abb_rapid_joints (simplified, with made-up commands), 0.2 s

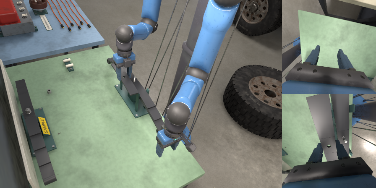R joints -36 -6 121 5 -111 -49, 326 -11 1023, 1 11 -99, -100 5 0, 44. L joints 36 -2 112 0 -110 -126, 351 411 992, -1 0 -100, 100 0 -1, 58. Torso joints 845. Base. Camera 742 734 1775, -41 -57 -71, -87 49 10
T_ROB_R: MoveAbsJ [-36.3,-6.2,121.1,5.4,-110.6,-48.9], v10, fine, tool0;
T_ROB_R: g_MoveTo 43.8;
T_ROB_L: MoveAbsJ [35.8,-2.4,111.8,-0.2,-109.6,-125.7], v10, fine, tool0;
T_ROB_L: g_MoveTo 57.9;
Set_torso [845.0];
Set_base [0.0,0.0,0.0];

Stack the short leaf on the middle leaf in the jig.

T_ROB_R: MoveAbsJ [-41.8,-10.3,125.6,5.8,-110.2,-45.5], v300, fine, tool0;
T_ROB_R: g_MoveTo 33.9;
T_ROB_L: MoveAbsJ [35.7,-2.4,111.8,-0.2,-109.6,-125.7], v10, fine, tool0;
Set_base [0.1,0.0,0.0];
